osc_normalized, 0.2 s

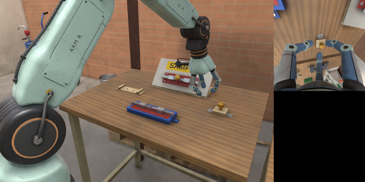R 535 -249 109, 23 -17 -96, 78 -56 29, 40, tips 0 -28 146, 24 14 146, -24 14 147. Base. Camera -238 -373 456, 79 44 -42, 47 -88 -5

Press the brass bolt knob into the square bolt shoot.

[0.075, -0.197, -0.015, 0.115, 0.102, 0.008, 0.44, 0.000, 0.000, 0.000, 0.000, 0.000, 0.000, 0.000, 0.000, 0.000, 0.000, 0.000, 0.000]
